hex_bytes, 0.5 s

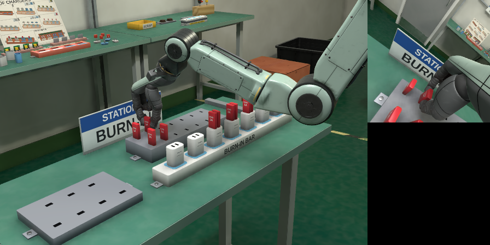R -113 464 1159, 0 100 0, -72 0 69, 8, tips 19 36 148, 22 74 150, 8 53 84, -14 49 74. Camera 540, -1 38 93, 100 3 0

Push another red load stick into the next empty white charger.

7F96E349180A7FC820FFF8008008008008008008018027C28008117C4
